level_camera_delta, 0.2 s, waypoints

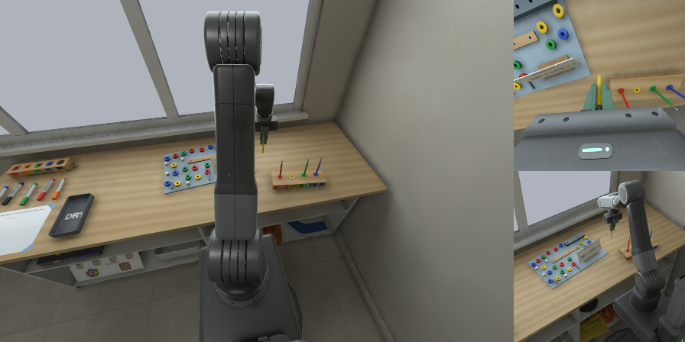R 30 580 686, 0 100 0, 100 0 9, 7. Base. Head -11 49. Camera 764, 0 75 66, 100 0 0

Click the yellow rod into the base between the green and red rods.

R545502474500500500493 B500500500
